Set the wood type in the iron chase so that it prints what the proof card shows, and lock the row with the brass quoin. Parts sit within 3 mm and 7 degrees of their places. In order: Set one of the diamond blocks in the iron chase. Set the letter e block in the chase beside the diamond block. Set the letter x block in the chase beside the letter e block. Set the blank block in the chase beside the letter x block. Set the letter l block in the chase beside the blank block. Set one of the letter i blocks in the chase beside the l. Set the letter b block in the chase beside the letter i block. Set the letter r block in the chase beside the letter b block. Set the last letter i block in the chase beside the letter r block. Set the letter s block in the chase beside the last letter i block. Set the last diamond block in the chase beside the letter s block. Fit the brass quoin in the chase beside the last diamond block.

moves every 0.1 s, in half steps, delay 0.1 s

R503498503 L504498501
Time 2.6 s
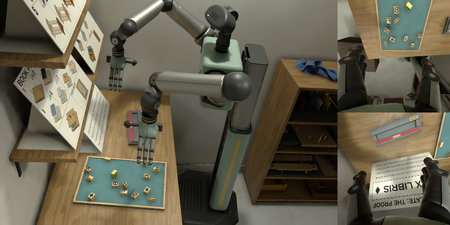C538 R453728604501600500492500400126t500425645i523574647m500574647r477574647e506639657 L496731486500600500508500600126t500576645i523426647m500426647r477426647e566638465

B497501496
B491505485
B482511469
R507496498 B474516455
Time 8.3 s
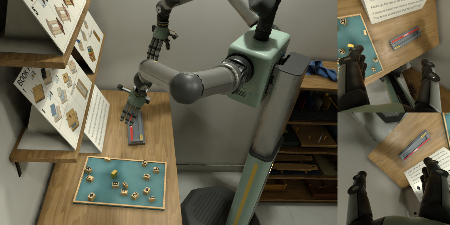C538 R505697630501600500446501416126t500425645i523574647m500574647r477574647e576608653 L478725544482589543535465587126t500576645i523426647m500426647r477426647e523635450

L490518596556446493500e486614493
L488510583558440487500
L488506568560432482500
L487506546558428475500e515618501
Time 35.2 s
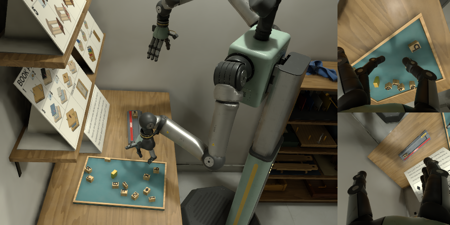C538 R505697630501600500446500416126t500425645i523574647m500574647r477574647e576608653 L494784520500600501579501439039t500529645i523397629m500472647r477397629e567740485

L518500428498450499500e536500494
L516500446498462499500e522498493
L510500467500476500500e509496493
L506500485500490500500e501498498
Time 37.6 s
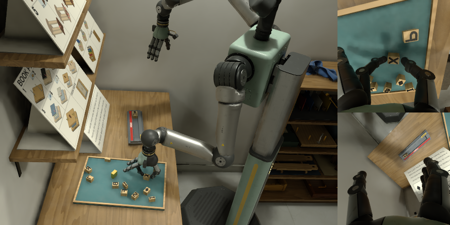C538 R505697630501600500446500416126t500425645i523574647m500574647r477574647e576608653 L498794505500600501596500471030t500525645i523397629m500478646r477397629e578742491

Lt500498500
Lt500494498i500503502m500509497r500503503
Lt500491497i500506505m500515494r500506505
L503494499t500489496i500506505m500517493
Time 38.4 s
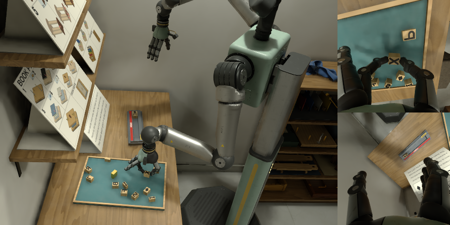C538 R505697630501600500446500416126t500425645i523574647m500574647r477574647e576608653 L498788506500600500596500472023t500522644i523406636m500481646r477405636e577741487

L486470574500492500500i500507504m500516494
L479488597500490500500i500507504
L478496607501488498500r500502501
L479496609503488499500i500506503r500503501
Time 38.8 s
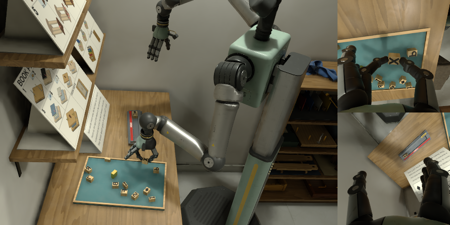C538 R505697630501600500446501416126t500425645i523574647m500574647r477574647e576608653 L494783523500600499598500478023t500522644i523414641m500481646r477411640e566739483

L479498608502488501500e437508549
L478498607502488501500i500505502r500504502
L478496605502488501500i500504502r500506503
L479496609502488501500
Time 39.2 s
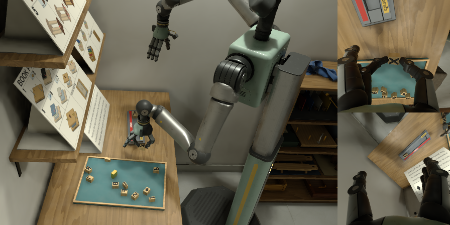C538 R505697630501600500446501416126t500425645i523574647m500574647r477574647e576608653 L489783546501600500599499487023t500522644i523420644m500481646r477415642e553740493

L479496609502488501500
L478498607502488501500r500504502
L478498605502488501500
L479498608502488501500
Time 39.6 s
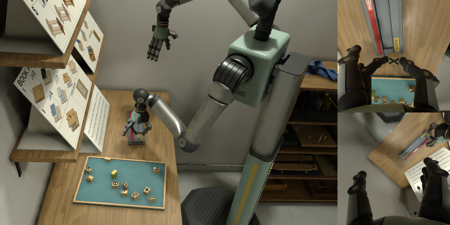C538 R505697630501600500446501416126t500425645i523574647m500574647r477574647e576608653 L484783570501600500600499496023t500522644i523422645m500481646r477420644e543741509

L479498608501488503500
L478500605499490502500
L478500605500490500500
L480500601502488501500
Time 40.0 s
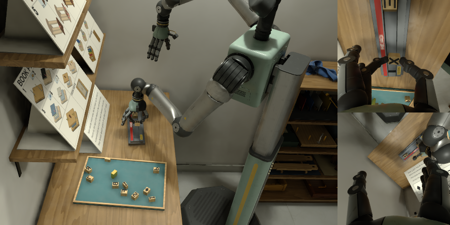C538 R505697630501600500446500416126t500425645i523574647m500574647r477574647e576608653 L479783593501600499600500505023t500522644i523422645m500481646r477422645e537737530

L485500582502490501500
L489500558501494503500
L495498530
hold
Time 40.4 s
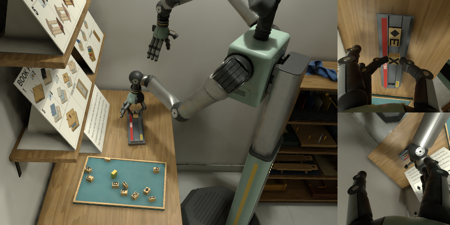C538 R505697630501600500446500416126t500425645i523574647m500574647r477574647e576608653 L475784610500600500599500511023t500522644i523422645m500481646r477422645e535731549

hold
hold
hold
hold
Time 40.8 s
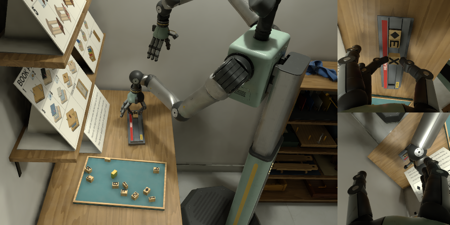C538 R505697630501600500446500416126t500425645i523574647m500574647r477574647e576608653 L475784610500600500599500511023t500522644i523422645m500481646r477422645e535730550

hold
hold
L501498496
hold
hold
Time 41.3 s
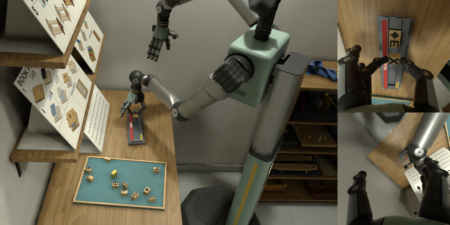C538 R505697630501600500446500416126t500425645i523574647m500574647r477574647e576608653 L475784610500600500599500511023t500522644i523422645m500481646r477422645e535731550

hold
L502510505500498500500
L500522511
L501524509500498500500
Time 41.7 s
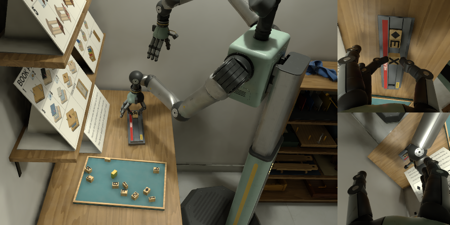C538 R505697630501600500446500416126t500425645i523574647m500574647r477574647e576608653 L475785610500600500599500512023t500522644i523422645m500481646r477422645e536730551

L500520504
L502516501
L503514499
L502506501
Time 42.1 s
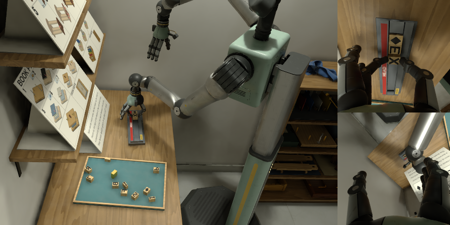C538 R505697630501600500446500416126t500425645i523574647m500574647r477574647e576608653 L475790611500600500599500513023t500522644i523422645m500481646r477422645e538730555

L500500504t500492498m500513496
L500498506t500497499m500504499
Lt500501500m500499500
L502496501
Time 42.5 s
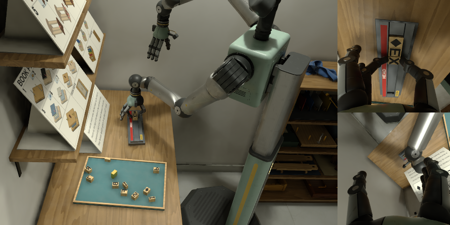C538 R505697630501600500446500416126t500425645i523574647m500574647r477574647e576608653 L474791612500600500599500513023t500522645i523422645m500481646r477422645e539729556

Lt500501500
Lt500501500m500500499
Lt500503500m500497500
Lt500505500m500496500
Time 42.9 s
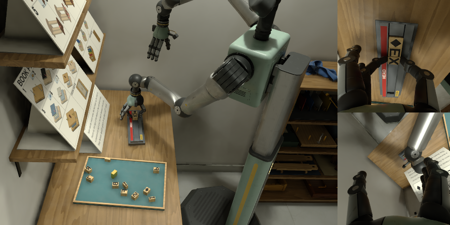C538 R505697630501600500446500416126t500425645i523574647m500574647r477574647e576608653 L474791612500600500599500513027t500523645i523422645m500479646r477422645e538729556

hold
L503496499t500502500i500488494m500497500r500488494
L501476498i500486492m500498500r500482489
L500456494500494500500i500486492r500482489
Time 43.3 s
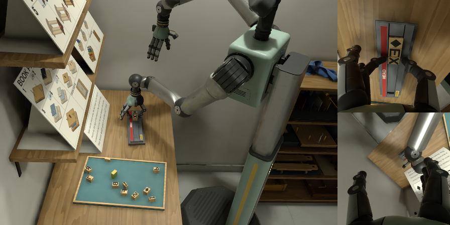C538 R505697630501600500446500416126t500425645i523574647m500574647r477574647e576608653 L474791613500600500599500513034t500528645i523420644m500476646r477420645e538729556

L493458467500470500500i500489492r500486490e472494479
L484472439501442498500t500501500i500490492m500499500r500491493
L479486424501428498500i500492494r500495495
L479494420499422497500i500493495r500497497e476508449
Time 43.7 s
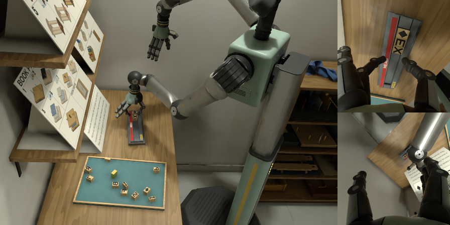C538 R505697630501600500446500416126t500425645i523574647m500574647r477574647e576608653 L472783606500600501594500534035t500528645i523404635m500474646r477401632e533729550

L479498420499422497500r500498498e488512446
L477498419498422499500t500501500m500499500r500496496e493512449
L479498420498422499500r500496496e496510454
L479498420500420500500i500499499m500499500r500497497e497508456
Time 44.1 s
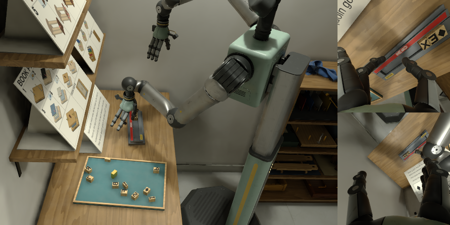C538 R505697630501600500446500416126t500425645i523574647m500574647r477574647e576608653 L467783589500600500559500581037t500528645i523398630m500474646r477400632e530732537

L479498420500420500500m500499500e498508459
L476498421499420497500r500498498e494502464
L477498419499422497500e495502466
L479498420500422500500t500501500e501502468
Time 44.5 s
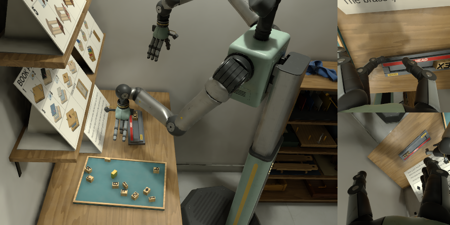C538 R505697630501600500446500416126t500425645i523574647m500574647r477574647e576608653 L461783571500600501502499600038t500529645i523399630m500473646r477401632e529734527

L480500420500420500500i500498498e500502470
L478500421498422499500r500497498e496500475
L478502421498422499500e495498479
L478502421498422499500r500496496e494496481
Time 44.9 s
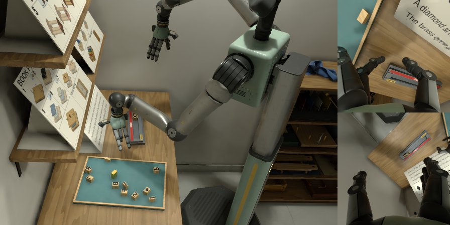C538 R505697630501600500446500416126t500425645i523574647m500574647r477574647e576608653 L456783554500600501446499584039t500529645i523399631m500473646r477402633e529734519

L478502421498422499500e493496485
L479502424500424500500e492494488
L484500434500436500500e494496493
L490500453498454499500
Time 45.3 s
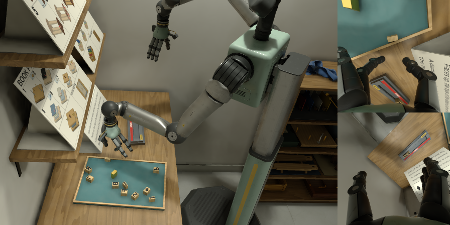C538 R505697630501600500446500416126t500425645i523574647m500574647r477574647e576608653 L450784537500600501408500540039t500530645i523399631m500473646r477398630e528734515

L496500475498474499500
hold
hold
hold
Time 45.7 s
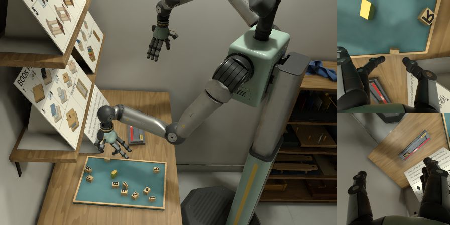C538 R505697630501600500446500416126t500425645i523574647m500574647r477574647e576608653 L448785530500600500402500518039t500530645i523399631m500473646r477398629e528733513

hold
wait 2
L504496501
hold
hold
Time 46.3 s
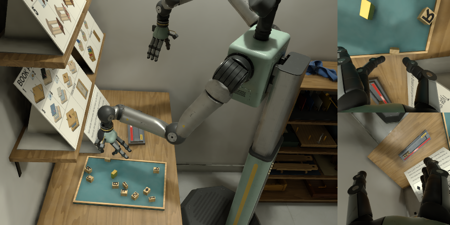C538 R505697630501600500446500416126t500425645i523574647m500574647r477574647e576608653 L448784530500600500402500518039t500530645i523399631m500473646r477398629e528733513

L499512497
L498526493
L500530496500502500500
L501526496t500499500i500498498m500501500
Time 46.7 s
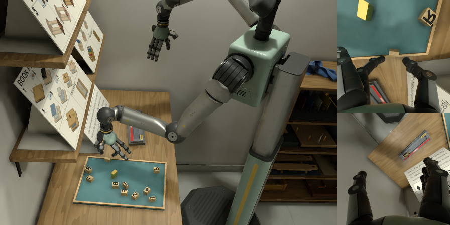C538 R505697630501600500446500416126t500425645i523574647m500574647r477574647e576608653 L448787529501600500402501519039t500530645i523399631m500473646r477398629e528734516

L501524498t500495500m500505500
L503522499499500502500
L502514501i500498498m500505500
L504506501t500496500m500505500
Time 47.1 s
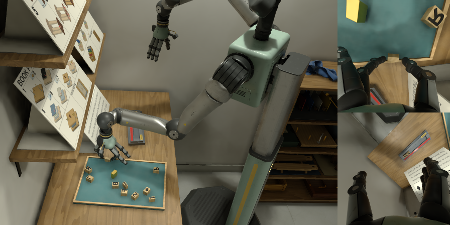C538 R505697630501600500446500416126t500425645i523574647m500574647r477574647e576608653 L448793529501600501402500519033t500527645i523399631m500476646r477398629e529734521

Lt500496500m500504500
Lt500498500m500501500
Lt500496499i500498498m500506498r500501501
Lt500492498i500501501m500513496r500504503
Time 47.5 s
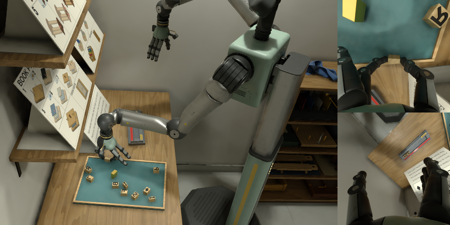C538 R505697630501600500446500416126t500425645i523574647m500574647r477574647e576608653 L448795529500600500402500519026t500523645i523400631m500479647r477398629e529734523

L502492501t500489496i500504504m500518493r500506505
L502472501i500507505m500516494r500506505
L503452503500504500500t500488496i500507505m500516494r500506505
L510444519500520500500i500507505r500506505
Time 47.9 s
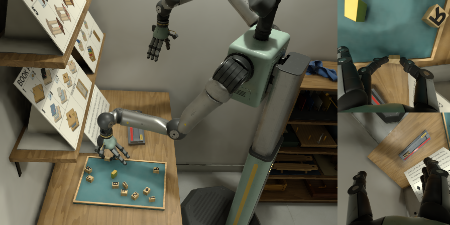C538 R505697630501600500446500416126t500425645i523574647m500574647r477574647e576608653 L448792529500600500402500519023t500522644i523404635m500482646r477402633e529734521

L518450539500540500500i500507504r500507505
L523468558500560500500i500507504r500507504
L529486572500576500500i500506504r500507504
L530496579502582501500i500507504r500507504
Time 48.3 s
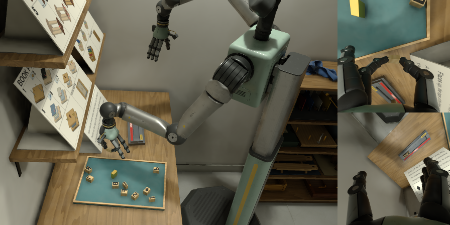C538 R505697630501600500446501416126t500425645i523574647m500574647r477574647e576608653 L450783536500600500411500546023t500522644i523413640m500482646r477410639e529734514

L530496579502582501500r500507504
L529496577500580500500i500503501r500507504
L529496577500582500500i500502501r500507503
L530498579502582501500
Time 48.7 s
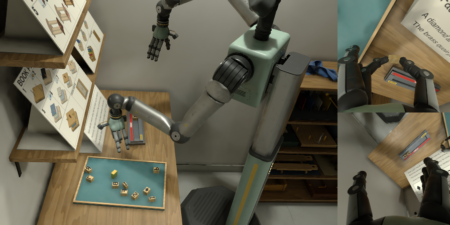C538 R505697630501600500446500416126t500425645i523574647m500574647r477574647e576608653 L457783554500600500454500589023t500522644i523419644m500482646r477418643e533737519

L530498579502582501500i500503501
L529496577501580503500
L528496579501582503500
L530500579502582501500
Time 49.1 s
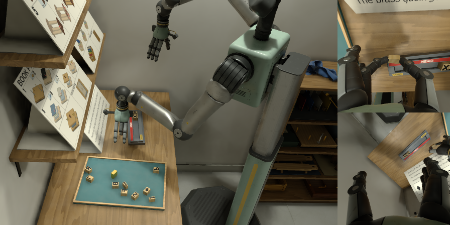C538 R505697630501600500446500416126t500425645i523574647m500574647r477574647e576608653 L463782571500600500515500599023t500522644i523422645m500482646r477423645e537738527

L529502577500582500500
L529502577500580500500
L528502579502582501500
L529504577502582501500
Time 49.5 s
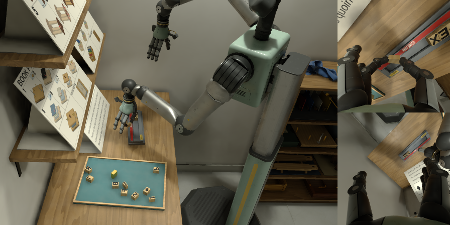C538 R505697630501600500446500416126t500425645i523574647m500574647r477574647e576608653 L469783588500600499570500572023t500522644i523422645m500482646r477423645e540738535

L528502574502578501500
L525502560502562501500
L516502542502544501500
L509500522500524500500
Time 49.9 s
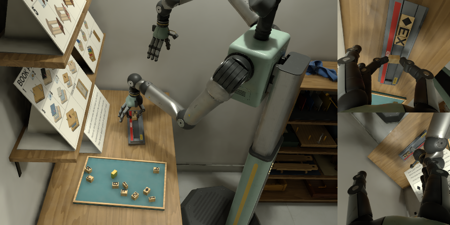C538 R505697630501600500446500416126t500425645i523574647m500574647r477574647e576608653 L474784603500600500597500523023t500522644i523422645m500482646r477423645e542736543

L504498506500508500500
hold
hold
hold
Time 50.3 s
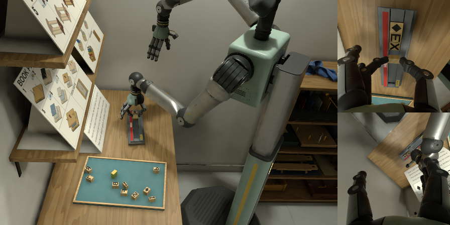C538 R505697630501600500446500416126t500425645i523574647m500574647r477574647e576608653 L475785606500600500599500512023t500522644i523422645m500482646r477423645e542735545

hold
L501510503
L500520504
L501522503
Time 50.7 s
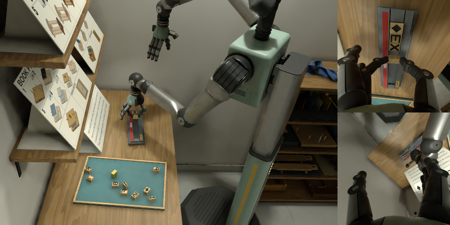C538 R505697630501600500446500416126t500425645i523574647m500574647r477574647e576608653 L475786607500600500599500512023t500522644i523422645m500482646r477423645e542735545

L502520501
L502518501
L502512501
L501504503
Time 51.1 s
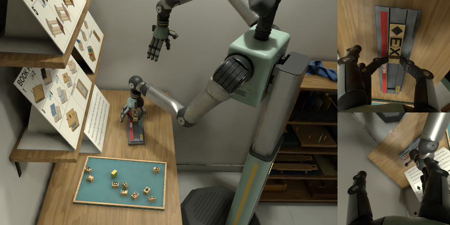C538 R505697630501600500446500416126t500425645i523574647m500574647r477574647e576608653 L475791607500600500599500512023t500522644i523422645m500482646r477423645e542735546

L500500504t500492497m500512496
L502498505t500497499m500504499
L502498505t500501500m500499500
L501498503
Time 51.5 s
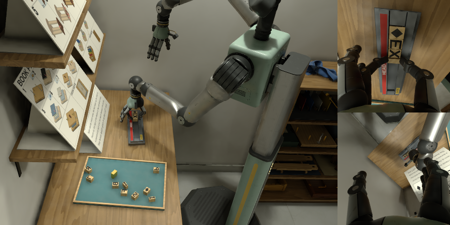C538 R505697630501600500446500416126t500425645i523574647m500574647r477574647e576608653 L475791608500600500599500512024t500522644i523422645m500481646r477423645e542735547

Lt500501500
Lt500501500m500500499
Lt500503500i500498499m500497500r500498499
Lt500504500m500496500
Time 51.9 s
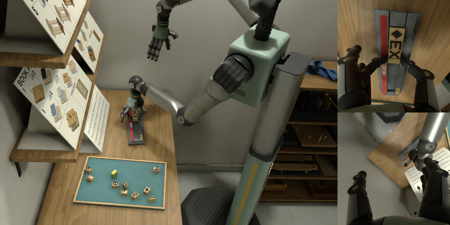C538 R505697630501600500446500416126t500425645i523574647m500574647r477574647e576608653 L475791608500600500599500512027t500524644i523422645m500479646r477423645e542735547

hold
Lt500502500i500489494m500497500r500490495
L501500498i500486492r500484491
Li500486492
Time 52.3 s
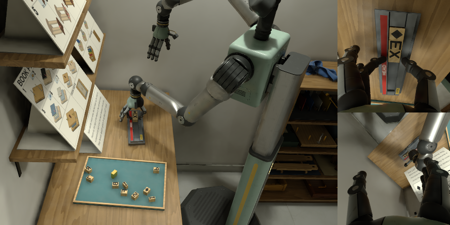C538 R505697630501600500446500416126t500425645i523574647m500574647r477574647e576608653 L475791608500600500599500512034t500527644i523417642m500475646r477417642e542735547

Li500488492r500485490
Li500490493r500490492
Li500492494r500492494
L503484499
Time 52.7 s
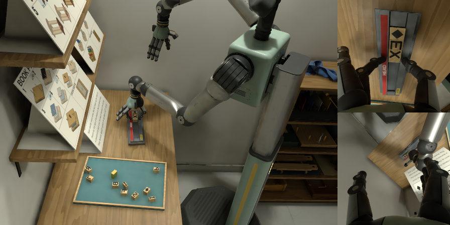C538 R505697630501600500446500416126t500425645i523574647m500574647r477574647e576608653 L475791608500600500599500512035t500527644i523401632m500475646r477401632e542735547

L501462496i500498498
L495456479500488500500i500499499m500499501
L485466450500468500500
L476480427500452500500t500501500i500497498
